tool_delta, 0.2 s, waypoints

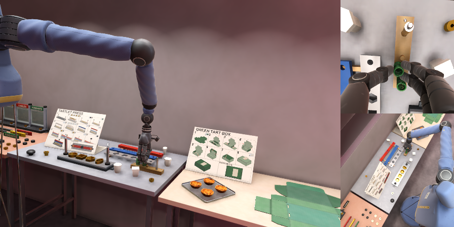R -119 554 1469, -1 100 0, -37 0 -93, 14, tips 0 -19 176, 15 18 178, -15 17 178. Base. Camera 1419, 1 17 99, 100 -7 0

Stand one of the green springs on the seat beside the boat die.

R500499486500500500486t500507498i500496499m500495498 B500500500
